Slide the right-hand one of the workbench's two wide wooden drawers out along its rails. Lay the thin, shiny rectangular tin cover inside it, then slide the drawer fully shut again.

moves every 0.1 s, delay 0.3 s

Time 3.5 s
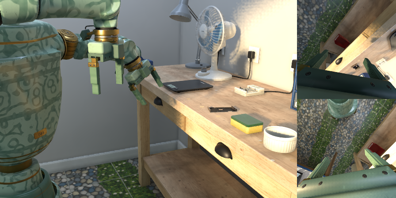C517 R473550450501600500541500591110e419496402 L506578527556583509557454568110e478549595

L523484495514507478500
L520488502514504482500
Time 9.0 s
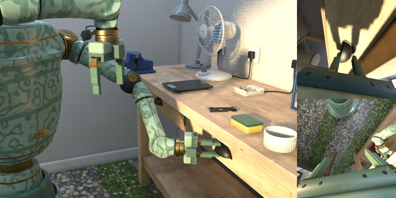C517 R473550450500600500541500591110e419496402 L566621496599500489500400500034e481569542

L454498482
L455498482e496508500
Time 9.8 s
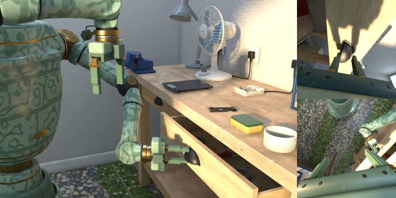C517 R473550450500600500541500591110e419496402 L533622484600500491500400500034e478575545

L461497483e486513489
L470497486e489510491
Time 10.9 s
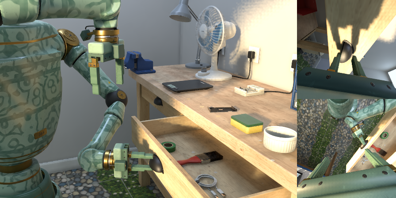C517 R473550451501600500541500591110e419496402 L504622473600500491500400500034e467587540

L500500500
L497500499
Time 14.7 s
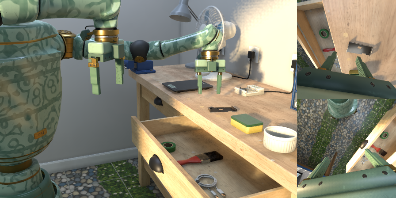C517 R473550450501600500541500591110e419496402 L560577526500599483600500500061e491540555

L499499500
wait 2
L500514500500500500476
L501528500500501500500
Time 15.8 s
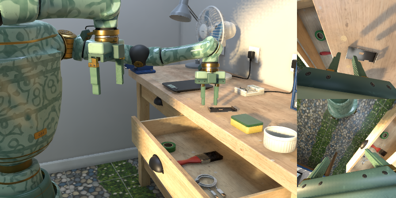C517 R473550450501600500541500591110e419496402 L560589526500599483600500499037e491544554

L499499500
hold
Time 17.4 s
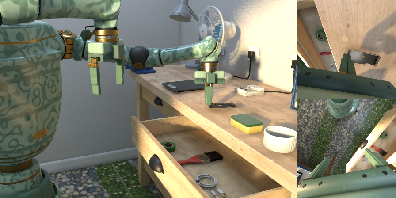C517 R473550450501600500541500591110e419496402 L559586527500599483600500499000e490546556

L454501511500494501500
L453501511500495502500
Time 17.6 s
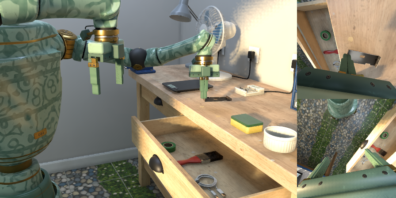C517 R473550450501600500541500591110e419496402 L552582528502599483600499503000e489549563

L453502511500495502500
L452503511499494502500
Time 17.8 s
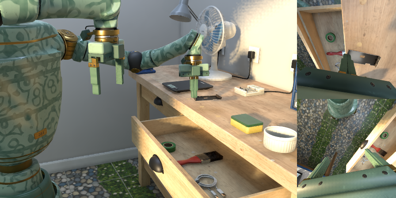C517 R473550450500600500541500591110e419496402 L543582530504599483600498508000e486554574

L452502511499494502500
L453502511500495502500e479494533
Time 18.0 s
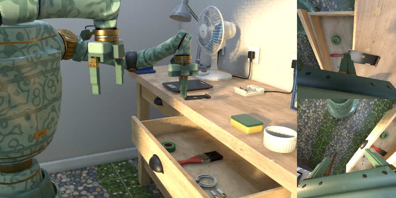C517 R473550450501600500541500591110e419496402 L533583533504599484599498512000e481555584

L454502511500495502500e479492530
L468502507
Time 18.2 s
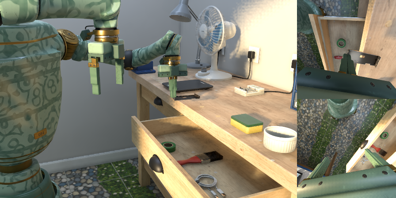C517 R473550450501600500541500591110e419496402 L523583535505598483599498517000e477555594

L487500502500499501500
hold
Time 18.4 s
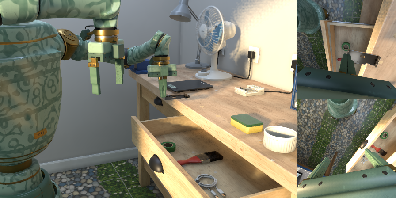C517 R473550450501600500541500591110e419496402 L513584537505599484598499521000e472554601

L500500500
L499501501
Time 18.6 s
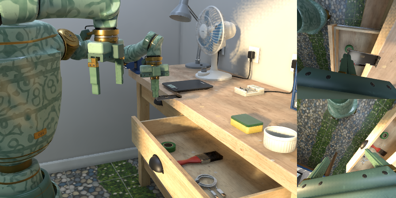C517 R473550450501600500541500591110e419496402 L507584538505599484597499522000e468552606

L500515500
L501533499
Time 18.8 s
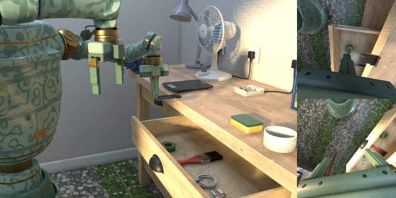C517 R473550450501600500541500591110e419496402 L507584538505599484597499523000e468552606

L502542499
L502544500
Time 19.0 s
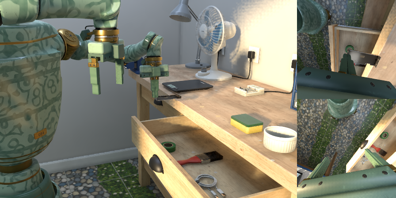C517 R473550450501600500541500591110e419496402 L507585538505599484597499523000e468552606

L503544501e490524496
L504543500
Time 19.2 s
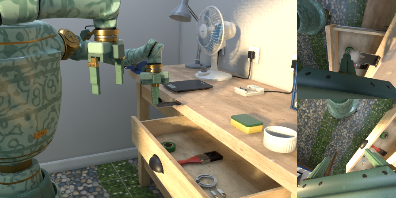C517 R473550450501600500541500591110e419496402 L508594538504599484597500523000e467555606

L507543502
L510541504
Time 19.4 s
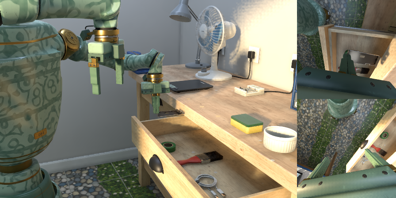C517 R473550450501600500541500591110e419496402 L508604538504599484597500522000e465560606

L509536504
L506528503
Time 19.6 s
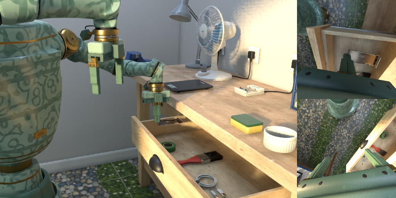C517 R473550450501600500541500591110e419496402 L509614538504599484597500522000e463565604

L503522501500499499500
L501519500
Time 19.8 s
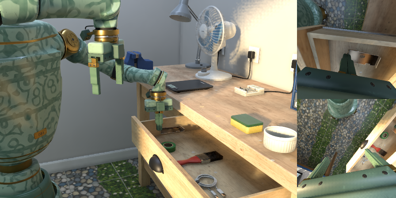C517 R473550450501600500541500591110e419496402 L512623539503599484597500522000e461570603

L500512500
hold
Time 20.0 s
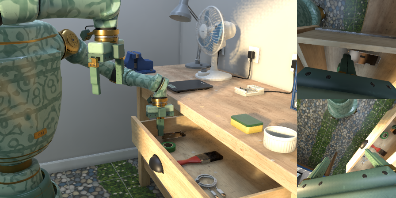C517 R473550450501600500541500591110e419496402 L513629540504599484597500522000e460573601

hold
hold
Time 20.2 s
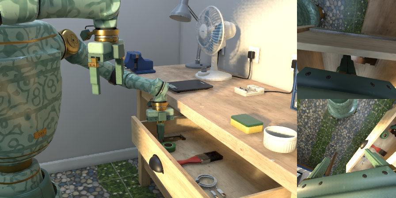C517 R473550450501600500541500591110e419496402 L513633539504599484597500523000e459575600

L499501500500500500524
hold
hold
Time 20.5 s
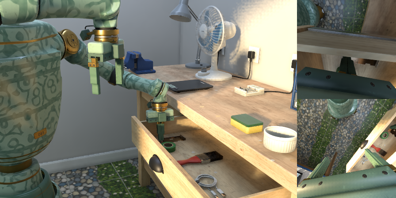C517 R473550450501600500541500591110e419496402 L513633539504599483597500523000e459575600

hold
L500498500
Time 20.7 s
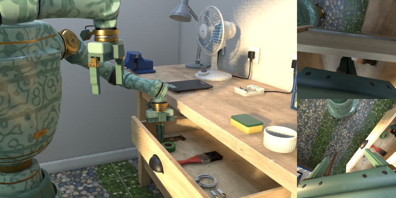C517 R473550450501600500541500591110e419496402 L513633539504599483597500523017e459575600

L500496500
L500492500
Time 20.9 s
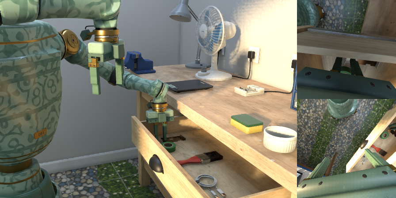C517 R473550450501600500541500591110e419496402 L513633539504599483597500523024e459575600

L499483500
L500473501
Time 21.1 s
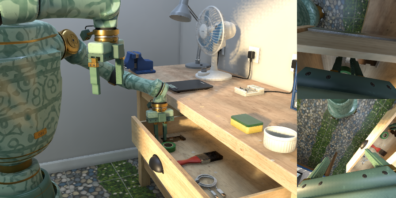C517 R473550450501600500541500591110e419496402 L513633539504599483597500523024e459575600

L500462501501500499500e507486505
L499456499
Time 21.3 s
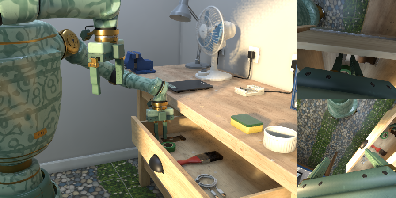C517 R473550450501600500541500591110e419496402 L513631539504599483597500523024e459575600

L498453497501499499500
L494456491502499498500
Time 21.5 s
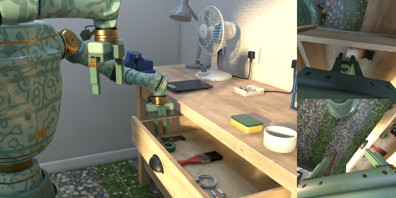C517 R473550450501600500541500591110e419496402 L513624540505599484597499523024e461572602

L486468480504498496500
L478481469505498495500
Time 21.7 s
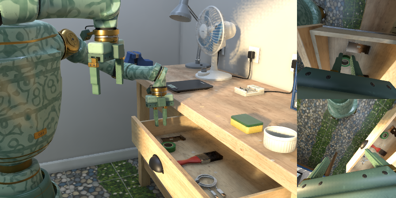C517 R473550450501600500541500591110e419496402 L513614539506599484597498523024e462568603

L474492463504498495500
L473498462504497495500
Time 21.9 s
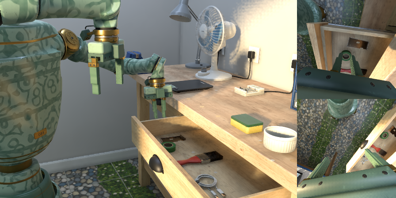C517 R473550450501600500541500591110e419496402 L511605537509599487597495525024e465564603

L473499462504497495500e517510465
L472499461504498495500
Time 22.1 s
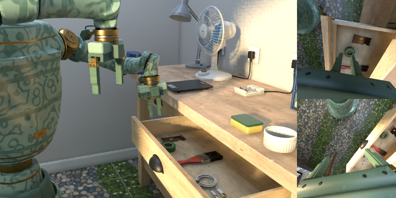C517 R473550450501600500541500591110e419496402 L506602529513599491596490526024e468563600

L472500461504498495500
L474503463505497494500
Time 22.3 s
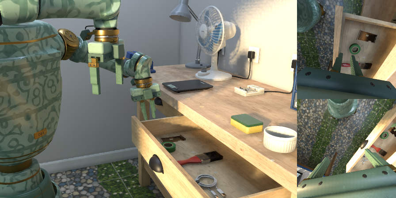C517 R473550450501600500541500591110e419496402 L500601520518598494595485528024e472564594

L476512466506497494500
L481523474506496493500
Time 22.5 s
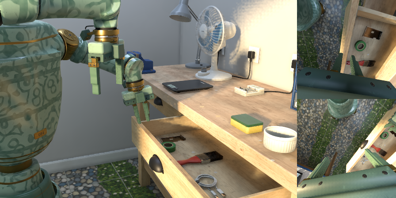C517 R473550450501600500541500591110e419496402 L494601512522598497594480529024e476566585

L490536487505496492500e497513475
L497543497505497493500e490521487
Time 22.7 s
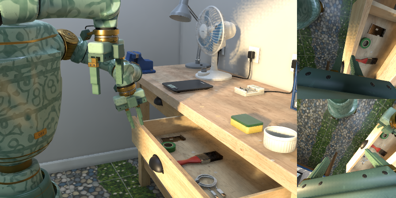C517 R473550450501600500541500591110e419496402 L489603503527596502592474530024e481566575

L502542502505497494500
L507535504504498495500
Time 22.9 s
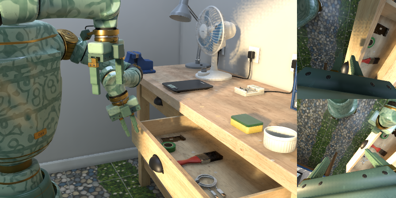C517 R473550450501600500541500591110e419496402 L486609498532594508589467531024e482567566

L513523506
L513511507
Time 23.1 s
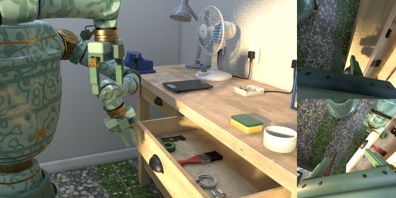C517 R473550450501600500541500591110e419496402 L486619498537592513586461532024e480571563

L508504505
hold
